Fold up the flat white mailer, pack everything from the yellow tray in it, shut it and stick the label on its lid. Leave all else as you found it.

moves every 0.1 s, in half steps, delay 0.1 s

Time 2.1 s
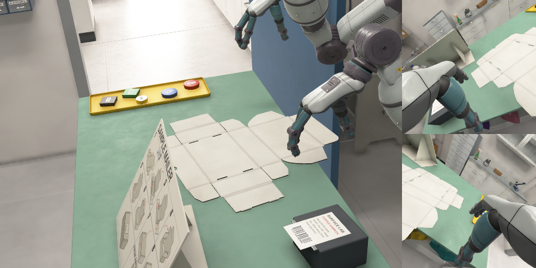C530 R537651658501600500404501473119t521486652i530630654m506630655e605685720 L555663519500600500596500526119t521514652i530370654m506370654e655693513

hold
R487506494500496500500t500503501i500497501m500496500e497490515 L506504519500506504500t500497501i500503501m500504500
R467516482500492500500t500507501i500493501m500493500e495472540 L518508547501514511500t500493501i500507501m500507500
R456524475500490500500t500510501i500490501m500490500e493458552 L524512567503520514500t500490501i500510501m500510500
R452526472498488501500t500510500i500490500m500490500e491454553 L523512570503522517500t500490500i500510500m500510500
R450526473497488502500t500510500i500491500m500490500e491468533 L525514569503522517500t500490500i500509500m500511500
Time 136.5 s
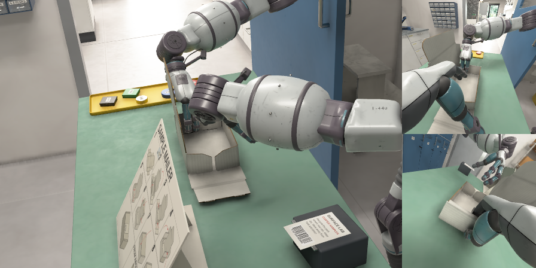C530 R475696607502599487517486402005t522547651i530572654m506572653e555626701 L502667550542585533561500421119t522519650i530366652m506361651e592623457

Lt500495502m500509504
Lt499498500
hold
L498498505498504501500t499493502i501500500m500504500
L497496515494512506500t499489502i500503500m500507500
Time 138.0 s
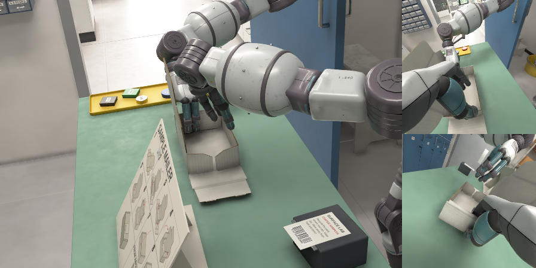C530 R475696607503599487517486402004t522547651i530571654m506572653e555626701 L498665561531595501531491406055t521479654i529401655m506404655e578613470

L496496525490518510500t500492500i500511500m500505500
L495496528490518510500t500498500i500505500m500505500
L496496530489520509500t500497500i500505500
L496496530489520509500t500497499
L496498530489518509500t501487497i500509498m500504498
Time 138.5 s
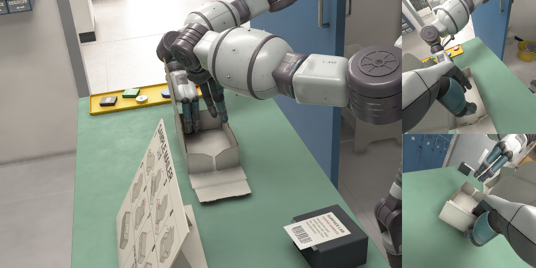C530 R475696607502599487517486402004t522547651i530571654m506572653e555626701 L497664568521597486515483403038t521472653i529413655m506413655e571609477

L494498531489518509500t500499500i500501500m500501500
L495498532491520508500m500499501
L496498534491520508500m500498501
L496500534489518509500i500498500e478480533
L496500537489518509500e479478535
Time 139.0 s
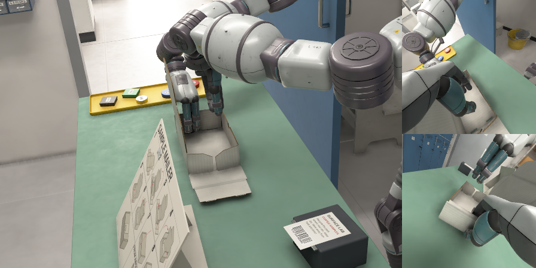C530 R475696607503599487517486402004t522547651i530571654m506572653e555626701 L495664576510596474500474403036t521470653i529414655m506413655e565604487

L496502537491520508500e481484539
L496502537491520508500e481486540
Rt503525490m500489495 L497502539491520508500e482486542
L498504540491520508500
L497506543489520509500
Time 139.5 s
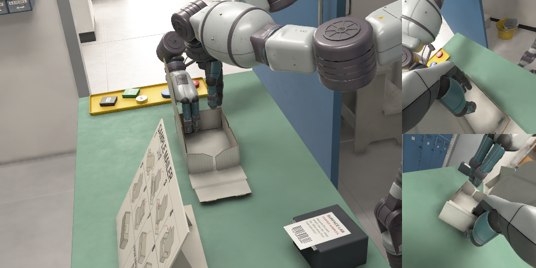C530 R475696607502599487517486402004t522547651i530571653m505572653e555626701 L494664586497593465484465408037t521470653i529413654m506413655e560601498

L495512549489520509500
L495520551492516507500
L493532552
L493530541498504501500
hold
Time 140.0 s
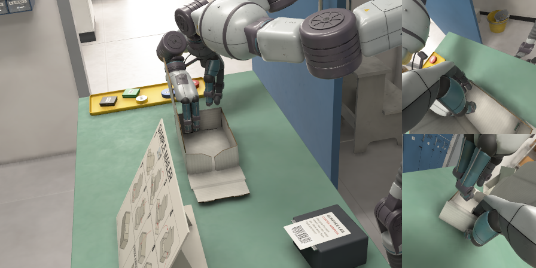C530 R475696607503599487517486402004t522547651i530571653m505572653e555626701 L492670599489591459475458413037t521470653i529413654m506413655e557602513

L499502503
hold
hold
hold
L502508499
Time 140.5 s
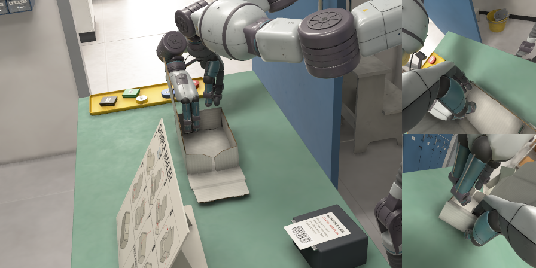C530 R475696606502599487517486402004t522547651i530571653m505572653e555626701 L492671599489591460475458413037t521470653i529413654m506413655e557602514

L503516498
L503522498
L502522499e501504502
L500522500
L499520503
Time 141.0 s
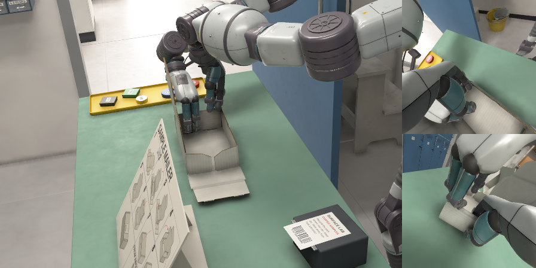C530 R475696607502599487517486402004t522547651i530571653m505572653e555626701 L492676599489591460475458413036t521470653i529413654m506414654e557604514

L500518500m499499500
Lm499496502
L500510496m499493503
Lm499492503
L500510496m499491503
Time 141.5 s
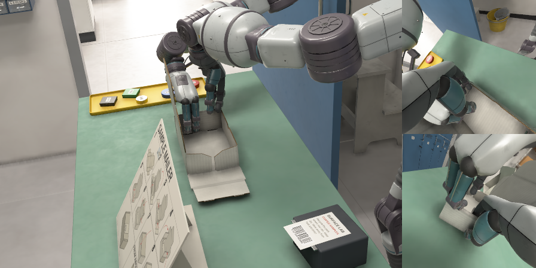C530 R475696607502599487517487402003t522548651i530571653m505571653e555626701 L492677600488591461475459412034t521470653i529413654m506418652e558605514

L500516496m500490504
L500520496m500489504
L500526496m500487504
L500532496m499485505
L499534494m499483506
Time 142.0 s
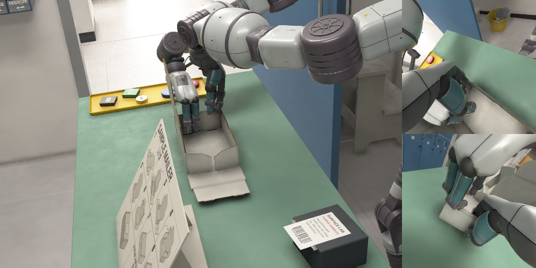C530 R475697607502599487516487402003t521548651i529571653m505571653e555626701 L492677600488592462475460412032t521470653i529413654m506422651e558606514

L500536491m499480507
L498536492m499477508
L498536492i501498501m499475508
L497536490m499472508
Li501497501m499470509
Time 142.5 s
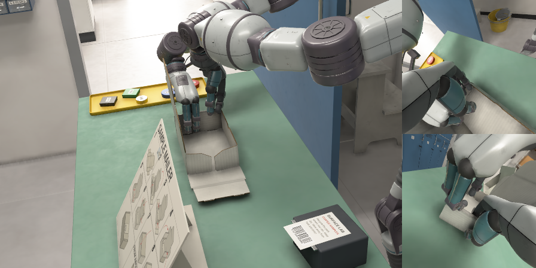C530 R476697607502599487516487402003t521548651i529571653m505572653e555626701 L492678601487592464475462411031t521471653i530415655m506424650e558607513

Li500496501m499467509
Li500496500m499465509
Lm499463509
Lm499462508
L498538492m499461508
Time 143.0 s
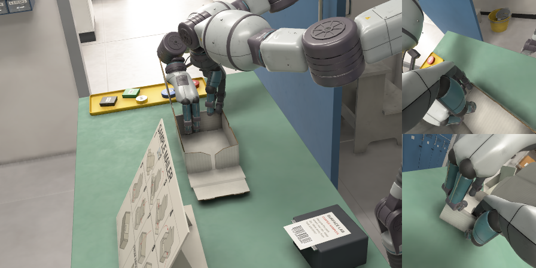C530 R476697607502599487516487402003t520548651i529571653m505572653e555626701 L492678600487592464475462411033t521471653i530412655m506421652e558607513

L499540494m499461507
Li500501500m499460507
L500542491i500502500m499460506
Lm499460506
Lm499460506
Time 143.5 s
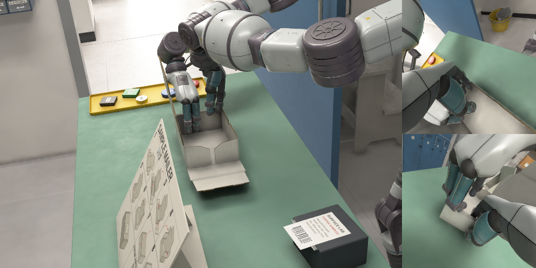C530 R476697607502599487516487402003t520547651i530570653m505571653e555626701 L492678601487593465476462411035t521471653i530413655m506417653e559607512

L501544493
Rt506526490m501490494
L501546490m500463505
Lm501466505
Rt505530487i500483492m501492496 Lm502478502
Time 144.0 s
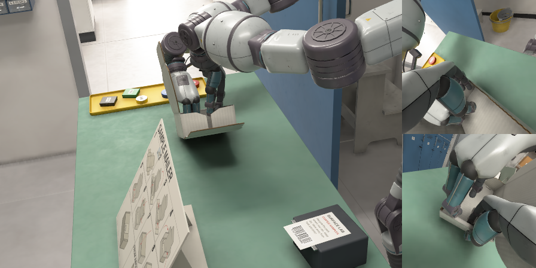C530 R476697607503599485517485403006t521544653i530569652m505570652e555626701 L492678601487593466476464410044t521471653i530413655m504399657e559608512

Lm502484501
Lm503488501
L505536493m503492501
L505530493m503495501
L506524490m504498501
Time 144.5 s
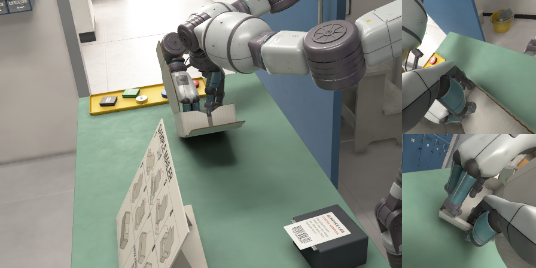C530 R476697607503599484517484403005t522544652i531568652m506570652e555627701 L492678601488593466476464410044t521471653i530413655m504399658e559608511

L506518490m504500501
L504516491m503502500
L504512491m502504500
L504508491m502504499
L503504494489500497500m501504499
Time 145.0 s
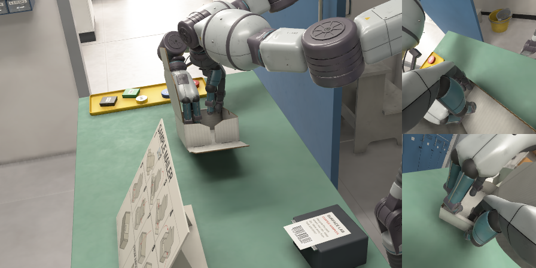C530 R476696606502599486517486402004t523546652i532569653m506570651e555626702 L492677599488592463476461411040t521471653i530413655m507407657e558606512

L502500496m500503499
L503496498m500502499
L503488498m500502499
L503482494m499502499
Rt505526490i497481492 L502480492
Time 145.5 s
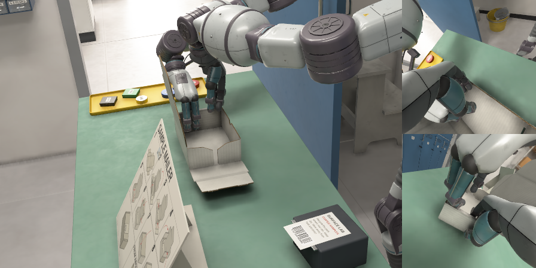C530 R475695607502599486517486402003t522547651i532570653m506572652e555625701 L493673598489591459476458413037t521471653i530413655m507412655e558604512

L502482492
L502490495
Ri500479491
hold
hold
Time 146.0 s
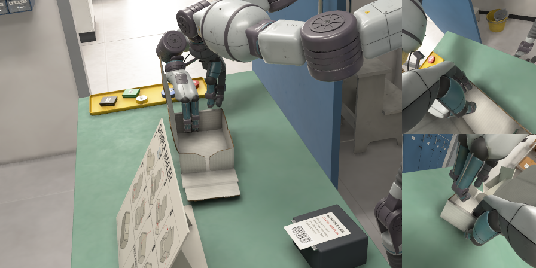C530 R475695607502599487517486402003t522548651i528572654m505571652e555626701 L493670597489591459476458413037t521471653i530413655m506413654e558602510

hold
hold
L502504499
L502506499
hold
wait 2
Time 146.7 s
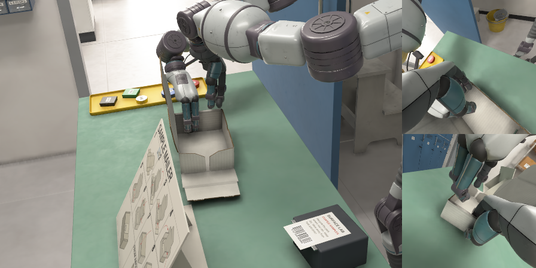C530 R475696607502599487517486402003t522548651i528572654m505571652e555626701 L493671597489591459476458413037t521471653i530413655m506413654e558602510

L492474477502486499500t500502500i500498500m499499500e500482475
L488448454504472500500t500505500i500495500m499495500e505474449
L492450438513468502500t500507500i500493500m500493500e517488421
R499502498500498500500t504524490i501478490m501491496 L506474434520470503500e531512404
R494506497501490497500 L517496433525474500500t500503500e542532396
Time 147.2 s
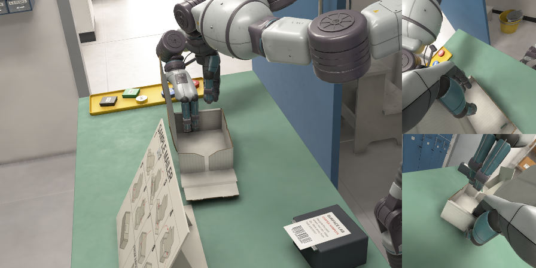C530 R475696607502599487517486402003t522548651i528572654m506571652e555626701 L492662585496594465495465406050t521477653i530407655m506406655e561600495

R484502495501484497500 L521500435528476500500e551538395
R476502495500480496500 L521506435529478502500e562542398
R475504496502480495500 L522508437529478502500
R478504494502480496500 L525508438529478502500
R482504496501480497500t503519493i501483493m501494497 L525510435530480504500
